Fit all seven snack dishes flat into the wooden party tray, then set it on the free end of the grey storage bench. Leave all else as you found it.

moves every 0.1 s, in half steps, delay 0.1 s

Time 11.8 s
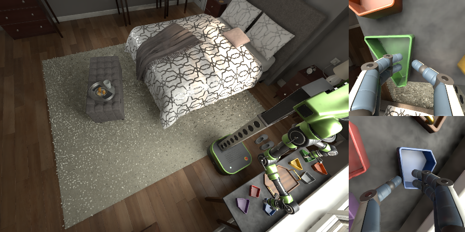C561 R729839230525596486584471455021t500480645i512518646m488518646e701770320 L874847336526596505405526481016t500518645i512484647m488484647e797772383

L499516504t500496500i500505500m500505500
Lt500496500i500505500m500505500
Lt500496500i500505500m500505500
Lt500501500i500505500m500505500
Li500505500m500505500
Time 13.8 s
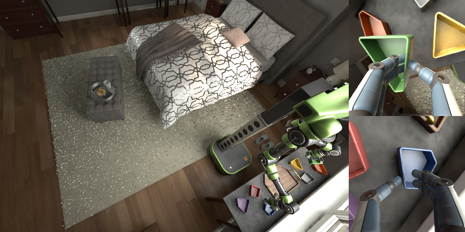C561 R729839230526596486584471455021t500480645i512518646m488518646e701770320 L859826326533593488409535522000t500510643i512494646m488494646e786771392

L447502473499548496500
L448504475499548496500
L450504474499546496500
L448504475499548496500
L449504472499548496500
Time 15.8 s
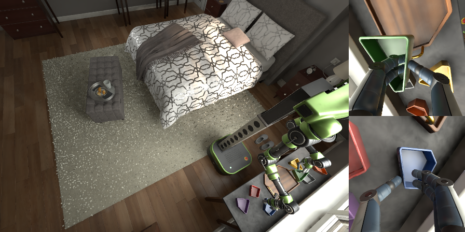C561 R729839230526596486584471455021t500480645i512518646m488518646e701770320 L816826297498592461513539591000t500510643i512494646m488494646e794771395

L451504465502548499500
L451502465504548499500
L453502465503546497500
L453502465504546499500
L452502463504546499500
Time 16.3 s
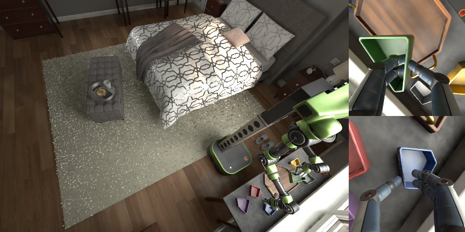C561 R729839230526596486584471455021t500480645i512518646m488518646e701770320 L806826289486593467544536582000t500510643i512494646m488494646e796772387

L452502463506548498500
L450502463506548498500
L452502461506548498500
L452500461504546501500
L452500461504548501500
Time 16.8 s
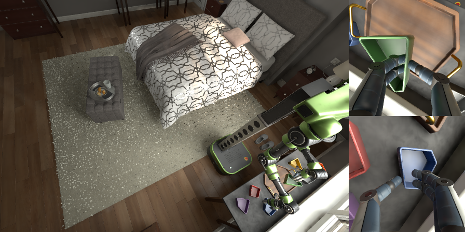C561 R729839230525596486584471455021t500480645i512518646m488518646e701770320 L797826281478595477569532565000t500510643i512494646m488494646e796771378

L450502461502548499500
L449502460500548500500
L449502460500548500500
L449500460500548500500
L449502460500546500500
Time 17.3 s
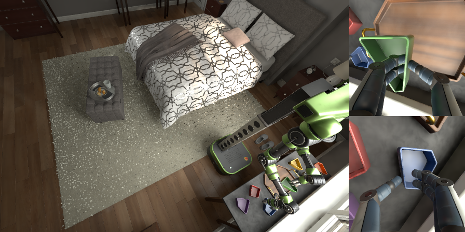C561 R729839230525596486584471455021t500480645i512518646m488518646e701770320 L785826271472595489589531534000t500510643i512494646m488494646e793770365

L449504460498546501500
L449508460498548501500
L449514460498548501500
L449520458498546501500
L454526460498542501500
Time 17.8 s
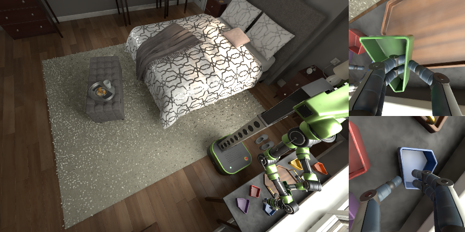C561 R729839230525596486584471455021t500480645i512518646m488518646e701770320 L775828263469595499595531504000t500510643i512494646m488494646e790767357

L459530465496534501500
L474524479496522501500
hold
hold
hold
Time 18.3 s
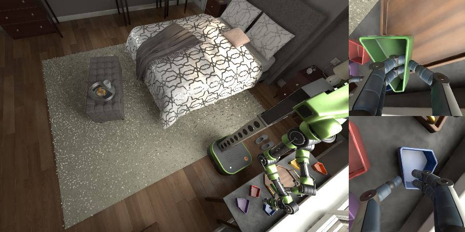C561 R729839230526596486584471455021t500480645i512518646m488518646e701770320 L769834258469595505594531486000t500510643i512494646m488494646e787765349

hold
Lt500474485i500524486m500524486
L496486493
R502496493 L495488491497500503500
R506508492 L494490489
R506518492496498499500 L494494489495500504500
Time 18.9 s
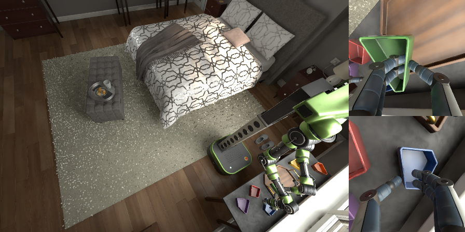C561 R729840230525596486584471455021t500480645i512518646m488518646e701770320 L769834258469595505594532486000t500510643i512494646m488495646e787764349

R506526492 L496496489
R503524491t500505500i500495500m500495500 L496500489
R503520491 L496502489
R503510491t500505500i500495500m500495500 L494504489
R505502490493500498500t500505500i500495500m500495500 L494506487
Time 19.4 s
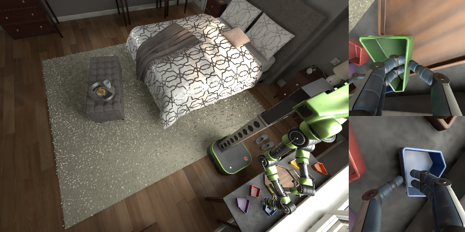C561 R729847230525596487585472455013t500484645i512514647m488514647e702770318 L769837257468595505594532486000t500510643i512494646m488495646e787764348

R505494490t500505500i500495500m500495500 L494508487492502502500
Rt500505500i500495500m500495500 L495508485
Rt500499500i500495500m500495500 L495508483490500503500
Rt500499500i500495500m500495500 L494506481
R504484486t500507497i500495498m500495498 L493500479
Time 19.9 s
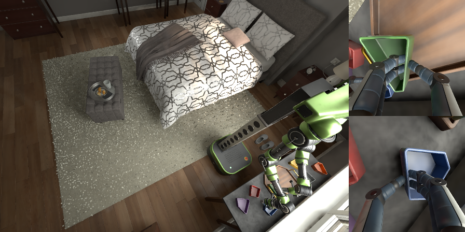C561 R729849230525596487585471455003t500488646i512508647m488508647e702770318 L769844257468595505594533486000t500510643i512494646m488495646e787763346

Rt500521490i500487493m500487493 L493492477490500501500
Rt500531481i500479487m500479487 L491482473488500502500t500486494i500513494m500513494
Rt500531479i500476486m500476486 L491476471t500501500i500501500m500501500
R503476491t500530481 Lt500501500i500499500m500499500
R504462492t500528482i500475486m500475486 Lt500502500i500498500m500498500
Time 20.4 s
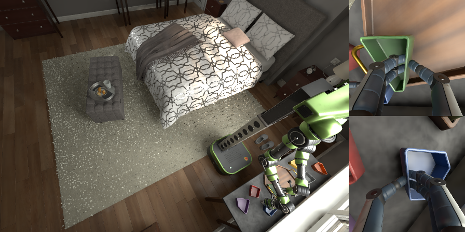C561 R729848230525596486585471455000t500492644i512508646m488507646e702770318 L769848257468595506594532486001t500512644i512493646m488493646e786763345

R504448494495500497500 Lt500502499i500497499m500497499
R505440496497498499500
R508434499497494499500 L492456475
R514430504497490499500 L494436481490500501500t500501500i500497500m500497500
R522430510495486497500 L506420494492500501500t500505502i500492501m500492501
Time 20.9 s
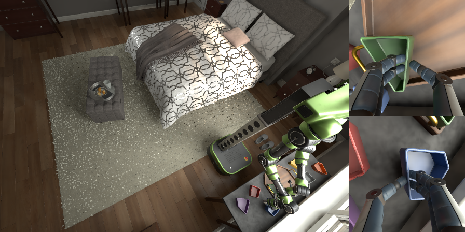C561 R730840230525596487586472457000t500492644i512508646m488507646e702770320 L769847258468595506594532486006t500514643i512490645m488490645e787763345

R528436516497482497500 L525412511494498500500i500492501m500492501
R536444520497476499500 L551422534496498499500t500504502
R541452523497474499500 L574442554496496499500t500502501
R543464524497472499500 L592464569497494499500
R544476526497470497500 L600482577497494499500m500499500
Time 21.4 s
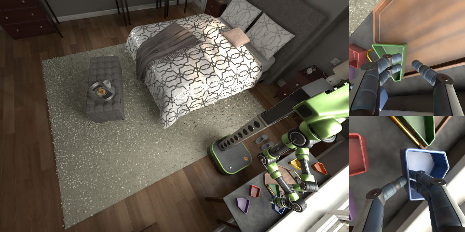C561 R737828234528596491591471471000t500492644i512508646m488507646e702771323 L779834265469595504594531488019t500519645i512482647m488482646e790767356

R545486528499470496500 L603494580499494498500
R545492528499470496500 L602502581499494498500
R545496528499470498500 L600506583501494497500t500501500
R543500528499470498500 L601506585501494497500
R543502528499470498500 L603504585501494496500
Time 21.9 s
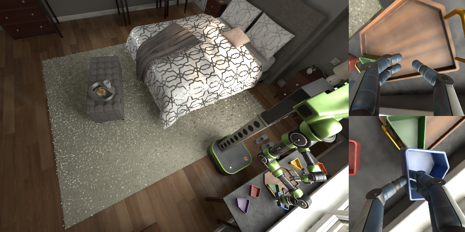C561 R747825240530595498595470494000t500492644i512508646m488507646e703771325 L804832283469595502595531493020t500519645i512482647m488482647e796771377

R543502530499470498500 L602504583499492496500
R545502530499470498500 L600504583501492496500
R545502530499470498500 L600506583
R545502528499470498500t500527483i500475485m500474485 L602506583501494496500
R545504528501470497500 L602506583501494496500
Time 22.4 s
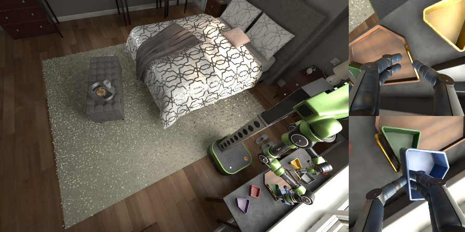C561 R756825246530595504594469514000t500492644i512508646m488507646e704771325 L824832298471596501596529497021t500520645i512482647m488482647e795772388

R545504530501470497500 L597508580501494496500
R545502530501470497500 L591514576501494496500
R545502530499470498500 L580524567
R545502530499470498500 L566536556499496498500
R545504530501472497500 L546536540499496498500
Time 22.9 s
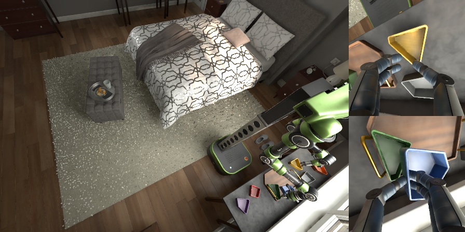C561 R766825251530595511589468534000t500492644i512507646m488507646e706771325 L845834314472596500596528501021t500520645i512482647m488482647e790771393

R547504529501472497500 L524526524
R547506529501470497500
R545508530499470498500
R546510532499470498500
R548512531499470498500
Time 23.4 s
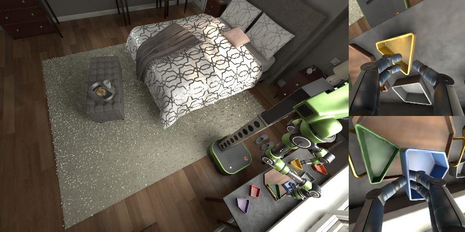C561 R777826257527595518579468553000t500492644i512507646m488507646e709770324 L849838317473596499596527502021t500520645i512482647m488482647e789771392

R545516528501472497500
R540522525501476497500
R532526521501480497500
R527528519499482498500
R521524514499486498500
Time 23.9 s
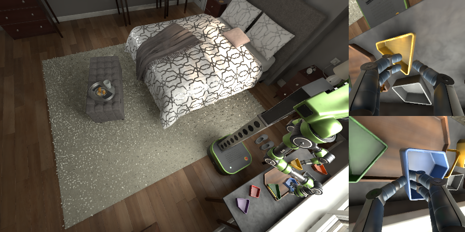C561 R786830262524594523567466566000t500492644i512507646m488507646e712769323 L849838317473596499596527502021t500520645i512482647m488482647e789771392

R512514511t500527484i500474484m500474484
hold
hold
hold
hold
hold
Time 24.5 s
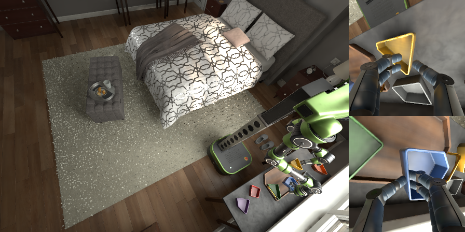C561 R788833263523594525564466569000t500492644i512507646m488507646e714769323 L849838317473596499596527502021t500520645i512482647m488482647e789771392

hold
R502494499
L497504503
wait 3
R499500503497502499500 L498520507
R497504503 L499536511499500498500
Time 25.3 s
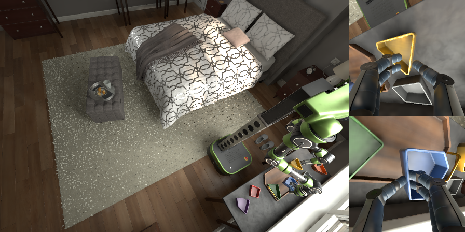C561 R788833263523594525564466569000t500492644i512507646m488507646e714769322 L849838317473596499596527502021t500520645i512482647m488482647e789771392

R497512503 L499546511
R499518503t500526485 L498546507t500497500i500504500m500504500
R501520502 L497540505t500496500i500505500m500505500
R503520501 L499532504t500496500i500505500
R503522501497500497500 L499524504t500496500i500505500m500505500
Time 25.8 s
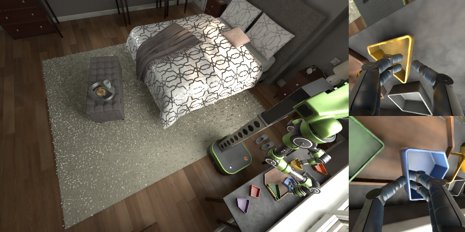C561 R787836263523594524564467569000t500492644i512507646m488507646e713769323 L849846318474596499596526502016t500518645i512484647m488484647e790771392

R503526501 L499516504t500496500i500505500m500505500
R503528501 Lt500496500i500505500m500505500
R503528501 Lt500496500i500505500m500505500
R504524499 Lt500496500i500503500m500505500
R504522499 Lt500496501i500500499m500500499
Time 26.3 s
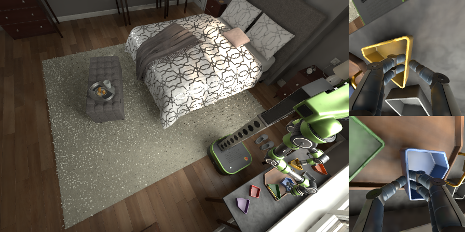C561 R787843263524594523564467569000t500492644i512507646m488507646e714769322 L849849318474597499597526502003t500512645i512491647m488491647e790771392

R504516499 Lt500489495i500510496m500509496
R508510498t500520490i500480489m500479489 Lt500478487i500520490m500519490
R508504498497500497500t500507497i500493497m500493497 Lt500470479i500528485m500527485
Rt500499500i500501500m500501500 L497500503t500472480i500526485
Rt500498500i500502500m500502500 L497478503500502500500t500472481i500527485
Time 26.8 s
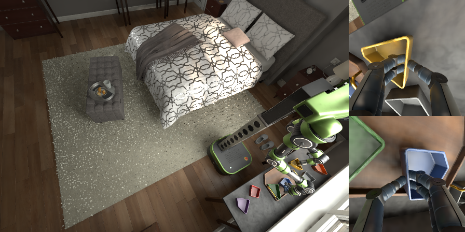C561 R787847263523594523564467569000t500491644i512508646m488508647e715769322 L849849318474597499597526502000t500508644i512492646m488492646e790771392

Rt500497500i500503500m500503500 L496450499m500526485
Rt500497500i500503500m500503500 L488422489500506500500t500473482
R507486496t500497500 L474408477501512502500
R506466498i500503500m500503500 L455410458501522502500
R499444498499500496500t500496501i500505500m500505500 L438422438501530502500
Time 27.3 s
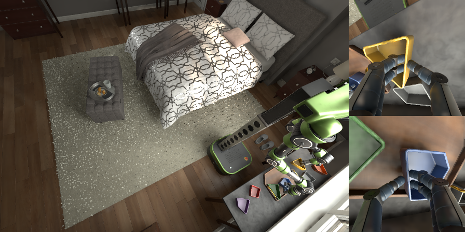C561 R787847263523594523564467569008t500487644i512512647m488512647e715769322 L848837316474597500597526499000t500508643i512492646m488492646e789771393

R477428495499496498500t500495501i500506500m500506500 L422448420501538502500
R448428487500490500500t500495501 L412474409501544504500
R414444479500482500500 L406492402501546504500
R390462472500478500500 L403500401501546504500
R377482470498476501500 L401504401499546504500
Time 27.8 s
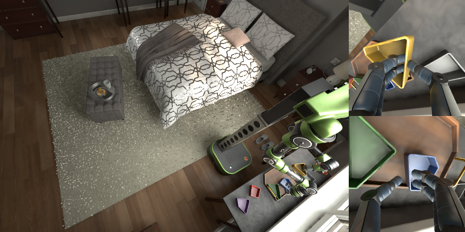C561 R777834261522594525560467573020t500481645i512518647m488518647e706771327 L830826297475596509591527470000t500508643i512492646m488492646e796772385

R371494470498474501500 L401504401499546504500
R369502473499474503500 L402504403499546504500
R369504473499474503500 L402502403501546504500
R369504473499474503500 L400502404501546502500
R367504471499474503500 L399498402499546503500
